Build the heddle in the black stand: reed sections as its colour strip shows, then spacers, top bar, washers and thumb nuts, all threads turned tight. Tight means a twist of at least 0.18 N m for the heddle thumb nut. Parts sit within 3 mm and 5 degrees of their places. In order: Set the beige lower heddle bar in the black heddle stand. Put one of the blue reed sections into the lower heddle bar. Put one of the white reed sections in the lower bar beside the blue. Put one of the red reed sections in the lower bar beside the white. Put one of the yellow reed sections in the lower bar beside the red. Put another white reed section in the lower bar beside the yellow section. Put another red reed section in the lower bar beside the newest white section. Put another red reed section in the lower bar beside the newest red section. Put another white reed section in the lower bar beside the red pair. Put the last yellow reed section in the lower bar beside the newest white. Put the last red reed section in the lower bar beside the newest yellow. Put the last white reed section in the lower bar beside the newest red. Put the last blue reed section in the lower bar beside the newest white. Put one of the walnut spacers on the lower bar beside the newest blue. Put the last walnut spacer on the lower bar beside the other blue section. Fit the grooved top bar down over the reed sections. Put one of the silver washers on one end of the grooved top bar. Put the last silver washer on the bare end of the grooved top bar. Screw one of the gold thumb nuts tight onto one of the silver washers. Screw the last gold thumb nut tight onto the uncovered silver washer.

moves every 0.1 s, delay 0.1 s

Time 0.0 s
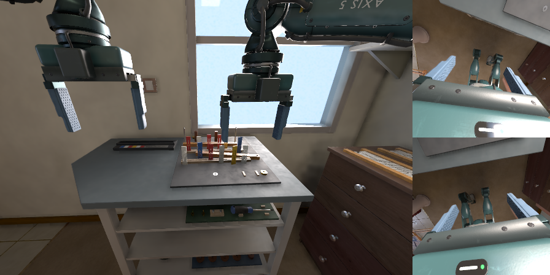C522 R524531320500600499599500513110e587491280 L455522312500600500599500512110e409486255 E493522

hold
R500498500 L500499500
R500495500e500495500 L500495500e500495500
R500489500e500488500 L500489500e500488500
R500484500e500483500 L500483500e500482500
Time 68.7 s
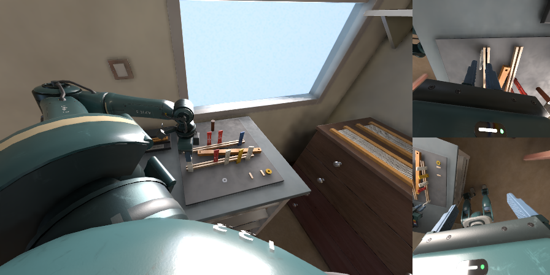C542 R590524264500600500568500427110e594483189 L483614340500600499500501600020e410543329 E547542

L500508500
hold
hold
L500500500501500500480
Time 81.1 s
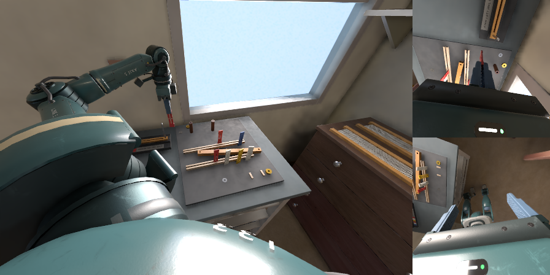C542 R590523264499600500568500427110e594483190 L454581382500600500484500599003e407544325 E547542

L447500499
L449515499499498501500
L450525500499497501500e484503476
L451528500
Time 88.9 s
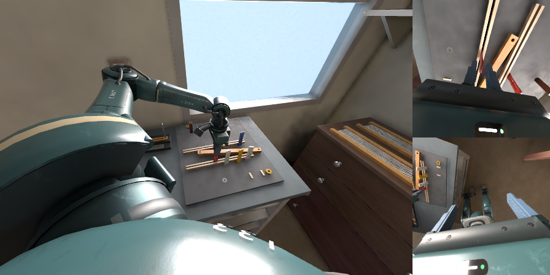C542 R590523264500600500568500427110e594483190 L512616352500600500476500597020e440539347 E547542

hold
L500500500500500500480
hold
hold
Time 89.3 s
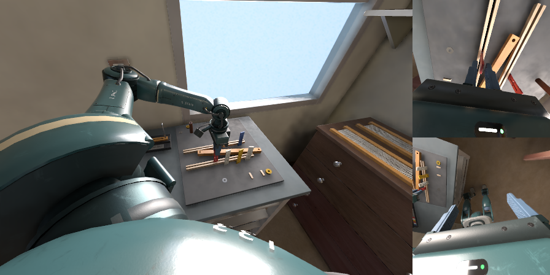C542 R590524264500600500568500427110e594483190 L512616351500600500476500597009e440539347 E547542

hold
hold
hold
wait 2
L500493500
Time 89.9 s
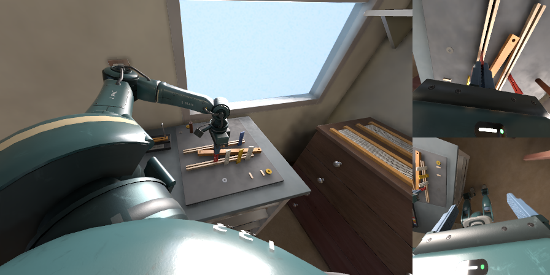C542 R590524264500600500568500427110e594483190 L512616351500600500476500597003e440539347 E547542

L499486501
L494478502
L486473504
L472478508
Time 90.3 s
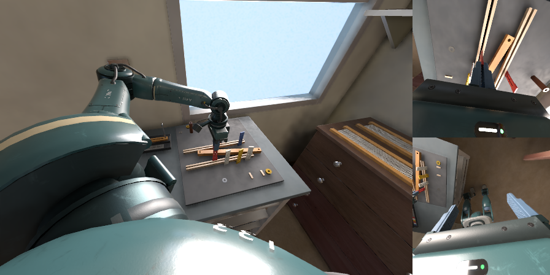C542 R590524264500600500568500427110e594483190 L509607352500600500476500597003e436538346 E547542

L460487512
L452495515
L449498516500501500500
L447499516
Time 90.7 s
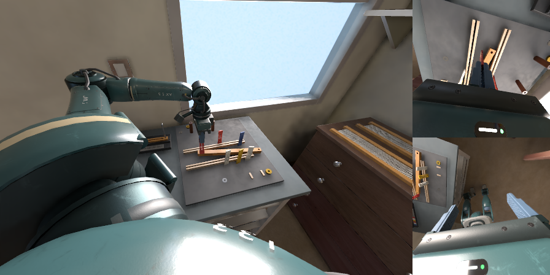C542 R590524264499600500568500427110e594483189 L490604358500600500476500597003e418541336 E547542

L448498515
L448498515500501501500e471512470
L448499516e474513471
L449499516e479513473
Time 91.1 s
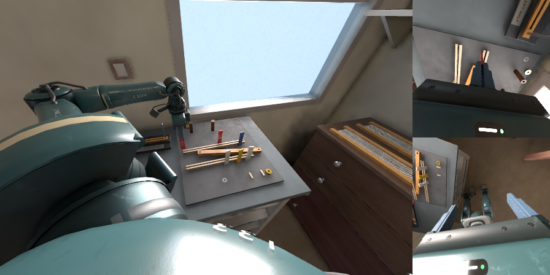C542 R590523264499600500568500427110e594483190 L468603365500600500478500597003e405546323 E547542

L448498516
L447498516500501500500
L448499515500502501500
L449499515500502501500
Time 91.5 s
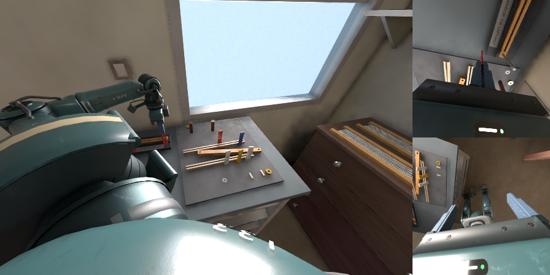C542 R590524264500600500568500427110e594483190 L445602372500600500479500598003e398549313 E547542

L449498516e494506488
L448498516
L450499515
L454502514
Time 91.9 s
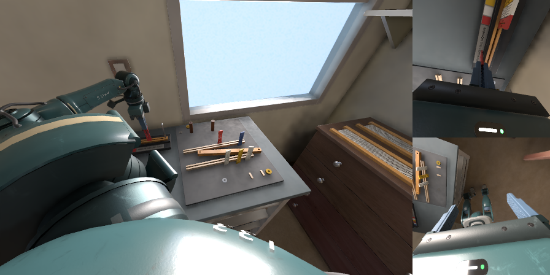C542 R590524264500600500568500427110e594483189 L423602379500600500480500598003e396550309 E547542

L461507512
L476510508e501502502
L490511504e501504501
L497508501
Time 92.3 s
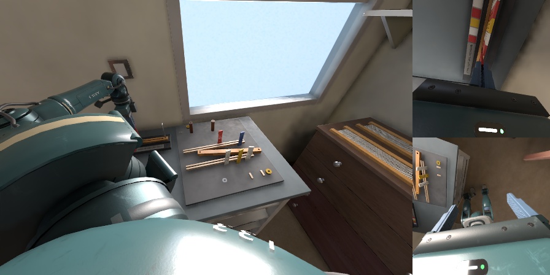C542 R590524264500600500568500427110e594483189 L412605383500600500480500598003e396551309 E547542

hold
hold
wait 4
L500501500
L499503500
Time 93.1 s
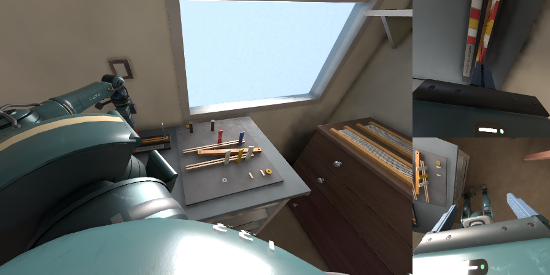C542 R590524264500600500568500427110e594483190 L412606383500600500480500598003e396551309 E547542

L498505500
L499505500
L499505500
L499506500
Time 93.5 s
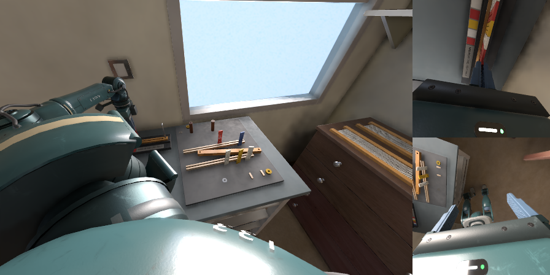C542 R590524264500600500568500427110e594483190 L411608383500600500480500598003e396551309 E547542

L499506499
L500506500
L500506500
L500504500
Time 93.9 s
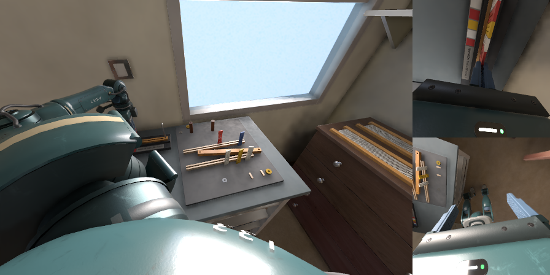C542 R590524264500600500568500427110e594483190 L411611383500600500480500598003e396551309 E547542

hold
hold
L500500500500500500513
hold
hold
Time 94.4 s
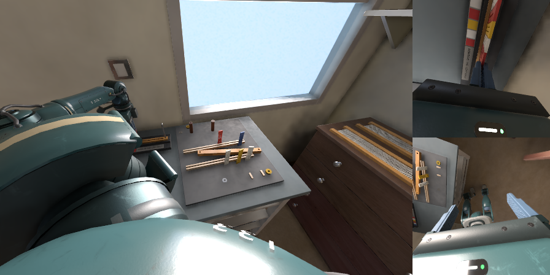C542 R590524264500600500568500427110e594483190 L411611383500600500480500598011e396551309 E547542

hold
hold
hold
L500494500
L502488499
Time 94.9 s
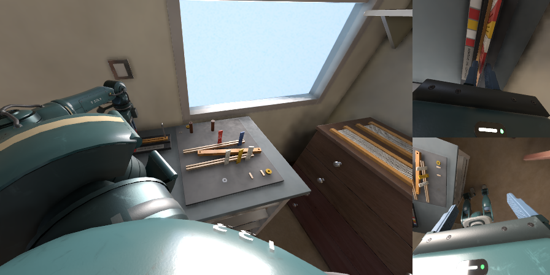C542 R590524264500600500568500427110e594483189 L411610383500600500480500598016e396551309 E547542

L510482497500499500500
L521478494500499500504e500501500
L535483491500498500500e501501502
L545492488e502501504
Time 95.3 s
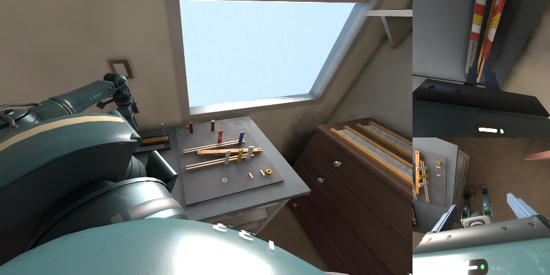C542 R590524264500600500568500427110e594483190 L419603380500600500478500598016e396551308 E547542

L551498487500498500500e503500506
L552499486500498499500e505498510
L552498486500497499500e507497513
L551498486e509497516
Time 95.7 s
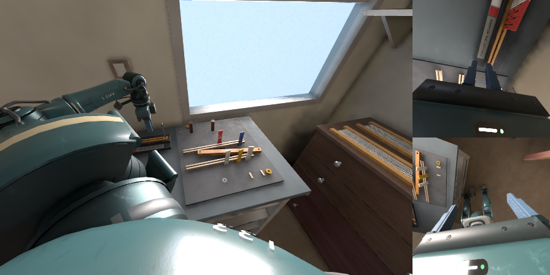C542 R590523264500600500568500427110e594483190 L441602374500600500475500597020e398550312 E547542

L553498486500498500500
L551499486499497500500
L552499486
L552498486500498499500
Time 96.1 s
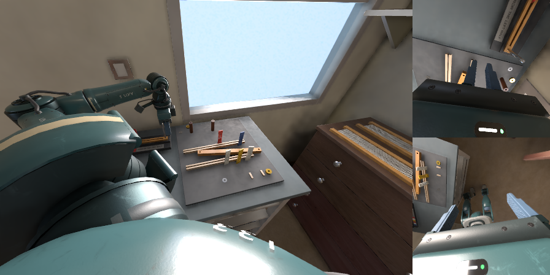C542 R590523264500600500568500427110e594483190 L464601368499600500472500596020e404546322 E547542

L552498486500497499500
L552498486
L552499486500498500500
L552498486500498500500
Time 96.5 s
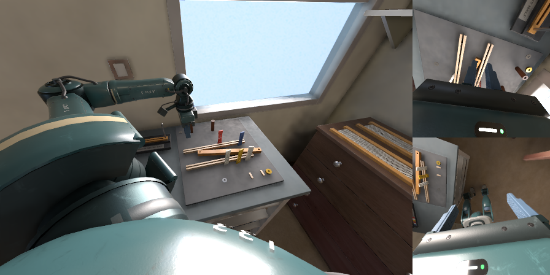C542 R590523264500600500568500427110e594483190 L486600361499600500469500595020e416541334 E547542

L552498486500497499500
L551498487501497499500e540486523
L552498486500497500500e545483522
L552498486500497500500e549487520
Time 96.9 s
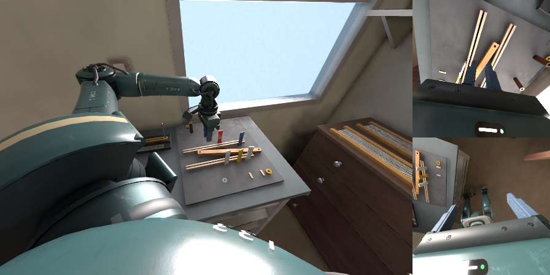C542 R590523264500600500568500427110e594483190 L508599355500600500465500594020e435535345 E547542

L545503488e542492514
L537508489500499499500e538497510
L524510494
L512511497
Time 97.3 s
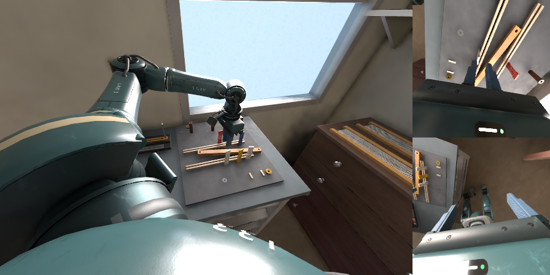C542 R590524264500600500568500427110e594483189 L524603351500600500463500593020e450534350 E547542

L503508499
hold
hold
hold
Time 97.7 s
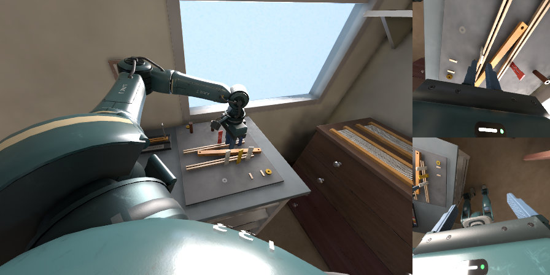C542 R590524264500600500568500427110e594483189 L525605350500600500463500593020e451535350 E547542

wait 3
L500506500
L500512501
L499520501
L499524500
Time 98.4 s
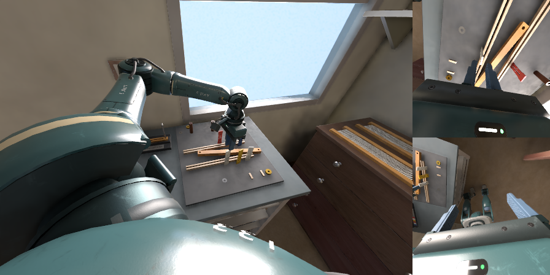C542 R590524264500600500568500427110e594483189 L525608351500600500463500593020e452537350 E547542

L500521499
L500515500
L500508500
hold
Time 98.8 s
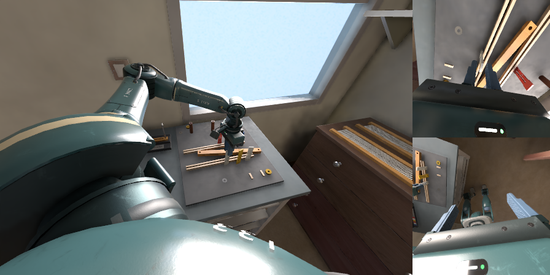C542 R590524264500600500568500427110e594483189 L525616351500600500463500593020e453539351 E547542

hold
L500500500500500500480
hold
hold
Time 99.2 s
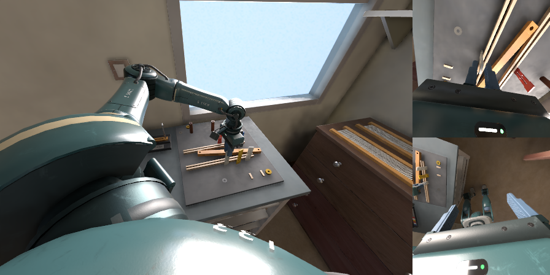C542 R590524264500600500568500427110e594483189 L525616351500600500463500593008e453539351 E547542

hold
hold
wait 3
L500494500
L499487500
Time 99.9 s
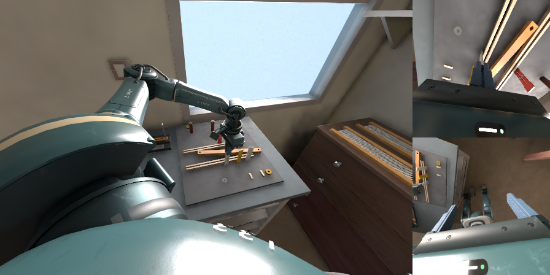C542 R590524264500600500568500427110e594483189 L525616350500600500463500593003e452539350 E547542

L495478502
L488473504500501500500
L474478508
L462488511500502501500
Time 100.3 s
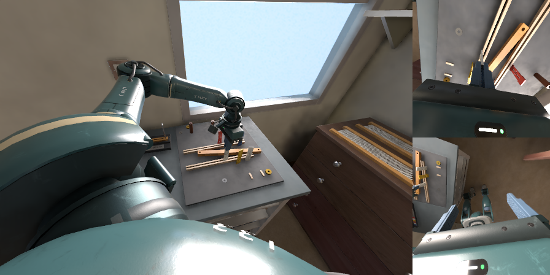C542 R590524264500600500568500427110e594483189 L521607352500600500464500593003e445537349 E547542

L454494514
L451497515500502500500
L449498515500503500500
L449499515
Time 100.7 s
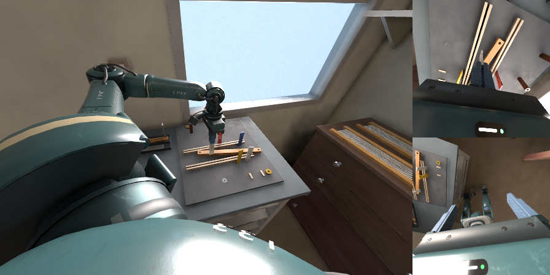C542 R590524264499600500568500427110e594483189 L501604358500600500466500594003e426540341 E547542

L449499515500502501500
L449499515500503501500
L450498515e470512472
L450499515500502500500e474513473
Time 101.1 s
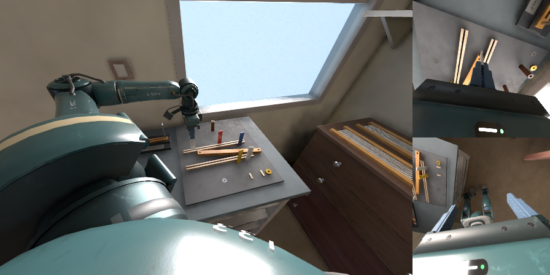C542 R590524264499600500568500427110e594483190 L479603364500600500470500595003e411543329 E547542

L450499515499502500500e477513474
L450498515499503500500
L450499515500503501500
L449498516
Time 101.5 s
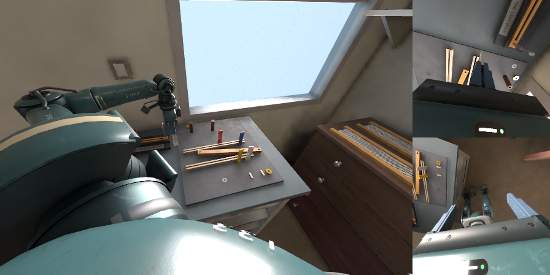C542 R590523264500600500568500427110e594483190 L458602371501600500473501596003e402547319 E547542

L450498516500502501500e489508482
L449498516500503500500
L450499515500503500500
L450500514500504501500
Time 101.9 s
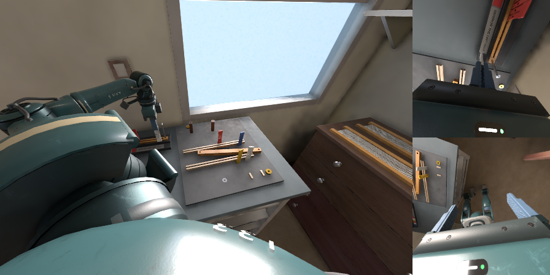C542 R590524264500600500568500427110e594483189 L436602378501600500477500597003e398550312 E547542

L456503513
L464507512e499501498
L477510507e500504499
L489511503
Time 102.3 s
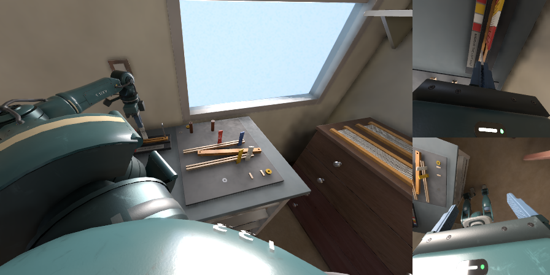C542 R590524264500600500568500427110e594483190 L419603383500600500480500598003e397550311 E547542

L497507501
hold
hold
hold
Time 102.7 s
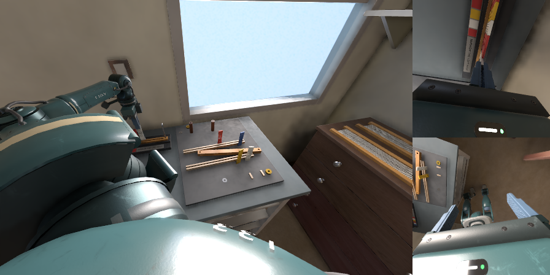C542 R590524264500600500568500427110e594483190 L417606384500600500480500598003e397550311 E547542

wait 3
L500501500
L499503500
L498505500
L498505499
L499505499
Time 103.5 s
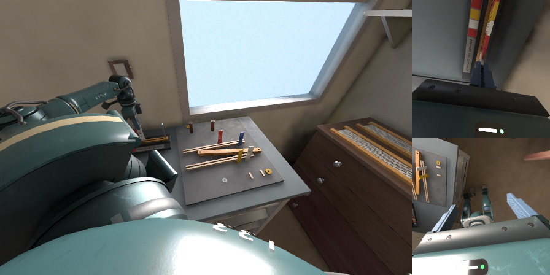C542 R590524264500600500568500427110e594483190 L417607384500600500480500598003e397550311 E547542

L500506500
L500506500
L499506500
L499505500
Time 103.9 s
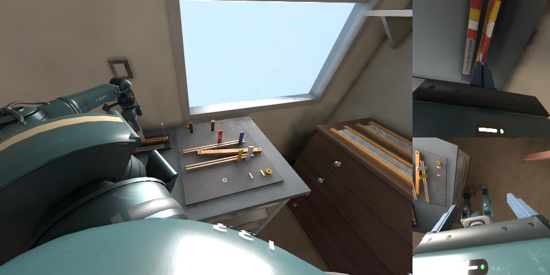C542 R590524264500600500568500427110e594483189 L417610384500600500480500598003e397550311 E547542

L499505500
hold
L500502500
hold
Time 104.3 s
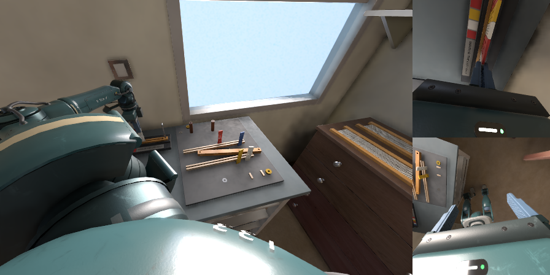C542 R590524264500600500568500427110e594483190 L416611384500600500480500598003e397550311 E547542

hold
hold
L500500500
hold
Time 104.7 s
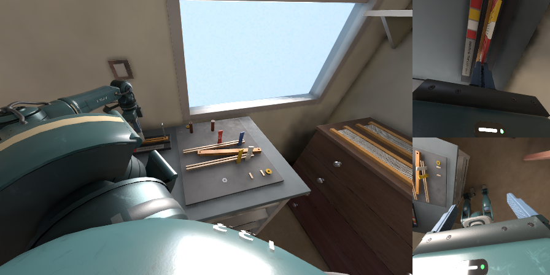C542 R590524264500600500568500427110e594483190 L416611384500600500480500598003e397550311 E547542

hold
hold
L500500500500500500513
hold
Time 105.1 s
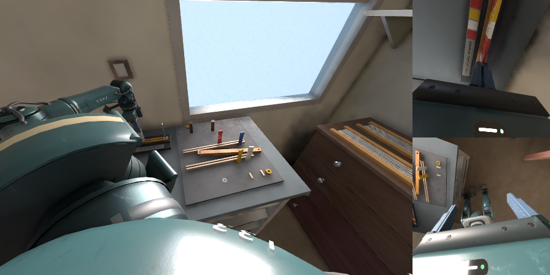C542 R590524264500600500568500427110e594483190 L416611384500600500480500598005e397550311 E547542

hold
hold
hold
hold
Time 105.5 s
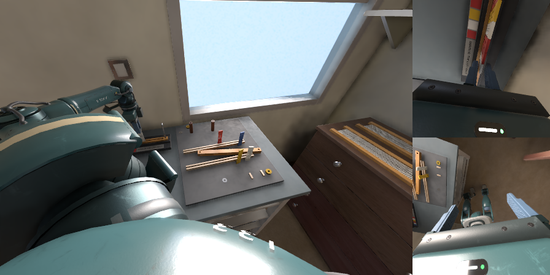C542 R590524264500600500568500427110e594483190 L416611384500600500480500598016e397550311 E547542

L500494500
L503487499
L513481496500499500500
L525479494500498500504
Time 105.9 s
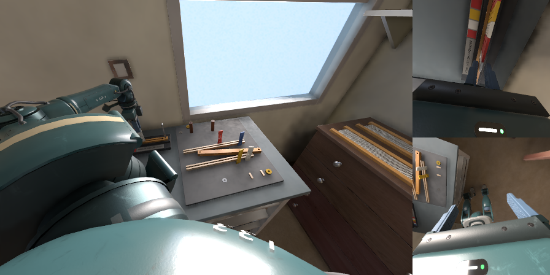C542 R590524264500600500568500427110e594483190 L418608383500600500479500598016e397550311 E547542

L538485491500497500500
L549494488500497500500e504501507
L554498487500497500500e506501510
L555498487500496499500e509497515
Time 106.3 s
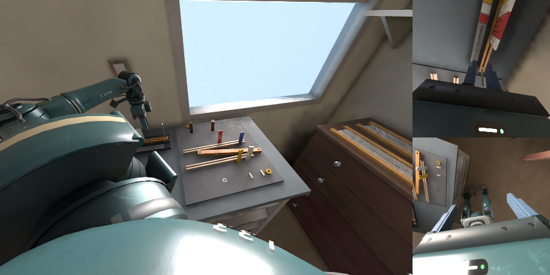C542 R590524264500600500568500427110e594483190 L435602379499600500475500597020e399549314 E547542

L555498486500496499500e511493518
L555499486500496500500e514494521
L556499486500496500500
L556498487500496499500
